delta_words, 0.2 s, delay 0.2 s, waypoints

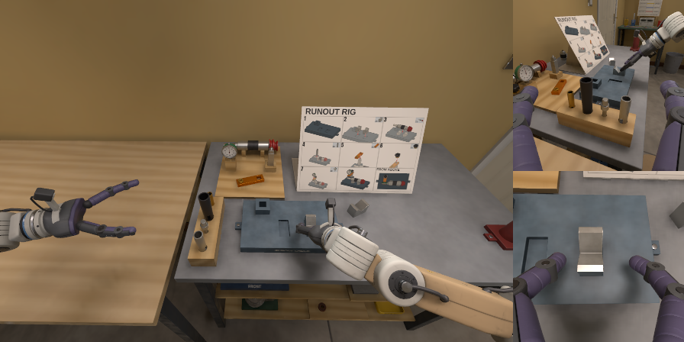R 173 534 331, 3 74 67, 100 0 -5, 67, tips 0 -43 146, 0 41 147. L -283 393 299, 94 7 34, 35 -5 -94, 126, tips 0 75 146, 0 -74 147. Base. Head 1 44. Camera 1429, 0 69 72, 100 0 0

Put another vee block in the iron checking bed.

R right 47 up 14 away 5 tipaway 1 ccw 4 open 11t500495500i500506500 L right 1 tipaway 0 B500501500
